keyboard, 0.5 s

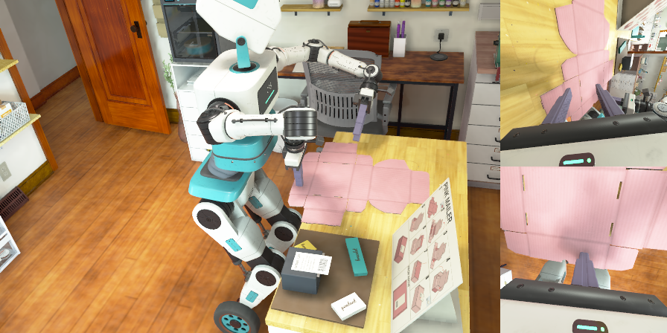R 63 1051 1384, 4 99 13, -31 14 -94, 0. L 297 980 1553, -36 61 -70, -11 -78 -62, 60. Base. Camera 1846, -6 57 82, 99 11 0

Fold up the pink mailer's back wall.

R> f14 L> d35 f8 w5 k28 e14 l6
